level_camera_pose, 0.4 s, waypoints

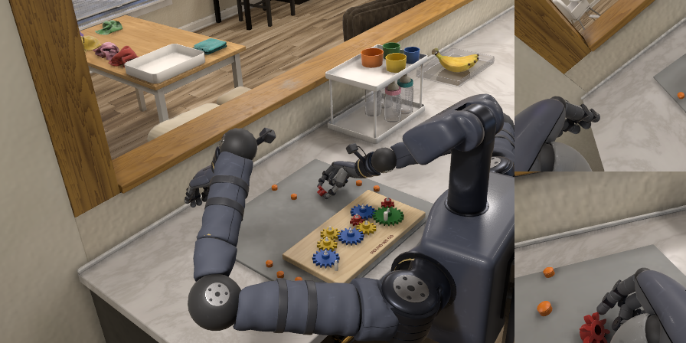R 102 1078 1633, -68 71 -16, -27 -3 96, 28, tips 15 17 124, 15 77 125, 6 43 74, -10 39 64, -21 39 58. L -159 789 1158, 0 100 0, 72 0 -69, 96, tips 15 12 123, 21 -106 124, 4 -106 125, -13 -107 122, -28 -104 102. Base. Camera 1109, -5 52 85, 100 10 0
R526769658432571484473497596028t500500500i500500500m500500500r500500500l500500500 L460697540500600500572500431096t500500500i500500500m500500500r500500500l500500500 B500500500

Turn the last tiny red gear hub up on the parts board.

R526769658442581487473497596029r500501502l500500501
